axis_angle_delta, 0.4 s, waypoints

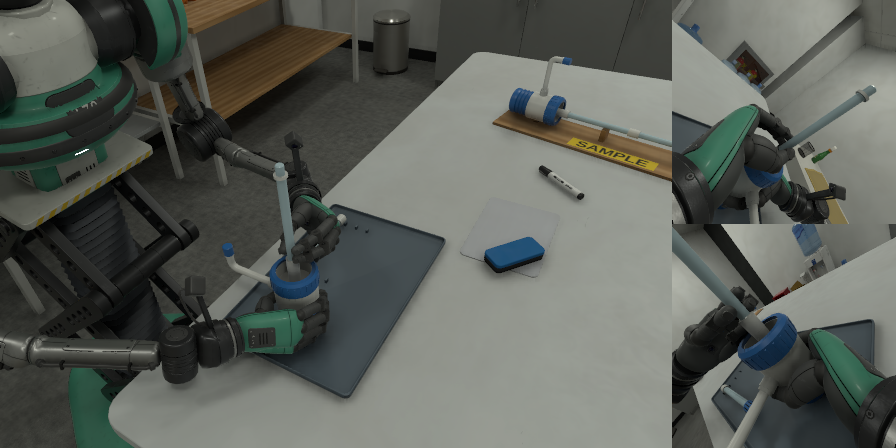R 491 34 51, -16 95 -28, 98 18 4, 41, tips 16 19 122, 21 77 124, 5 73 125, -11 79 122, -27 84 109. L 497 15 166, 7 -100 3, -100 -7 -5, 8, tips 17 -35 124, 24 -58 127, 8 -58 126, -10 -43 56, -22 -42 51. Base. Camera 858 -426 667, -42 66 -63, 86 51 -4

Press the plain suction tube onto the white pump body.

right position: -0.1 0.0 -0.3; rotation: -0.11 0.71 0.70 0.2; gripper: 2.6; thumb: 0.4 4.5 -1.7; index: -0.1 -2.5 -0.5; middle: 0.0 -1.0 -0.3; ring: 0.0 -0.7 -0.1; little: 0.0 -0.3 0.0
left position: 0.0 0.3 0.0; rotation: -0.42 0.00 -0.91 0.1; gripper: 1.3; thumb: 0.0 0.2 -0.1; index: 0.0 -0.3 -0.1; middle: -0.1 -0.3 -0.1; ring: 0.0 0.1 0.0; little: 0.1 0.0 0.0
base: 0.0 0.0 0.0
